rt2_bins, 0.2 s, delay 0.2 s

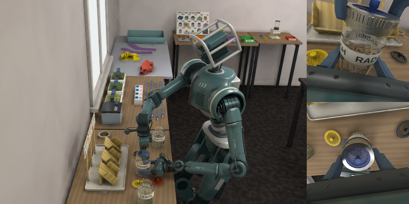R 454 114 127, 0 0 -100, -14 -99 0, 72. L 453 113 40, 83 -50 -24, -51 -86 0, 76. Base. Camera 848 1614 1193, -26 -86 -44, -96 27 2

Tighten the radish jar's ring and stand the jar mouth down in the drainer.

0 128 128 128 128 128 127 112 128 128 128 128 128 128 102 128 128 128
